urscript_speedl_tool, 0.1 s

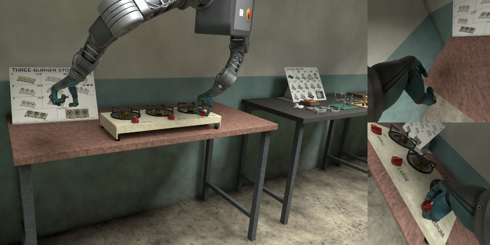R 128 397 1603, -1 100 2, -86 -2 52, 28, tips 16 26 124, 24 69 126, 6 69 125, -10 43 56. L -453 313 1218, 0 100 1, 100 0 -4, 18, tips 17 -24 106, 17 -71 107, 6 -43 74, -10 -40 66. Base. Camera 490, 2 27 96, 100 -6 0

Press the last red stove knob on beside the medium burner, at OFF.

speedl(in_tool([0.000, 0.000, 0.000, 0.00, 0.00, 0.00]), a=5) # right
rq_move(217) # right
set_thumb([-0.005, -0.100, 0.030]) # right
set_index([0.005, 0.055, 0.015]) # right
set_middle([0.000, 0.050, 0.015]) # right
set_ring([0.000, 0.000, 0.000]) # right
speedl(in_tool([0.000, 0.000, 0.000, 0.00, 0.00, 0.00]), a=5) # left
rq_move(206) # left
set_thumb([0.000, 0.000, 0.000]) # left
set_index([0.000, 0.000, 0.000]) # left
set_middle([0.000, 0.000, 0.000]) # left
set_ring([0.000, 0.000, 0.000]) # left
set_base([0.000, 0.000, 0.00])
